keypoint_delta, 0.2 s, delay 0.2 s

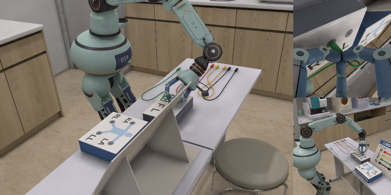R 54 596 1016, -70 66 -28, -59 -75 -29, 4, tips 0 -11 130, 10 3 132, -8 3 132. Base. Camera 1417, -3 49 87, 100 6 0

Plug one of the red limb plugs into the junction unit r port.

R522467513515518510494495498t500493502i506505501m493507501
